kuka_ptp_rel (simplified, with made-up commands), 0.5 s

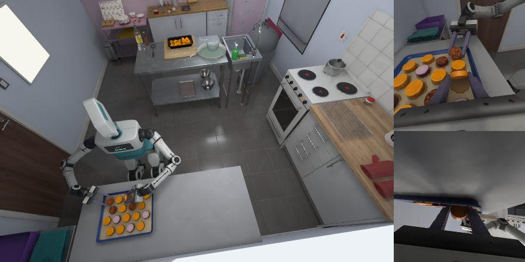R joints 33 59 -36 112 105 -46 138, 492 -121 825, 35 83 -43, -92 39 0, 51. L joints 54 37 -48 95 103 -68 -48, 489 13 826, 1 -84 -54, -100 -1 0, 51. Torso joints 198. Base. Camera 832 592 2138, -55 3 -83, 14 99 -5

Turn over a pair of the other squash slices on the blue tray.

R: PTP_REL {A1 -0.11, A2 0.08, A3 0.06, A4 0.10, A5 0.04, A6 0.13, A7 0.03}
R: GRIP(64.1)
L: PTP_REL {A1 -0.20, A2 0.08, A3 0.10, A4 0.12, A5 0.07, A6 0.16, A7 -0.19}
L: GRIP(64.0)
